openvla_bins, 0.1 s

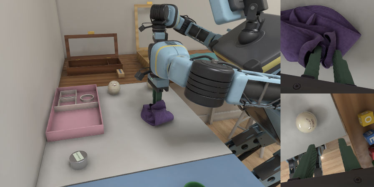R 89 -195 1070, -1 90 44, -5 -44 90, 40. L 67 38 851, -1 90 43, -29 -42 86, 22. Base. Camera 452, 1 -90 -44

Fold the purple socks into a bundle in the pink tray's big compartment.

128 128 128 128 128 128 93 126 121 133 128 128 128 50 128 128 128
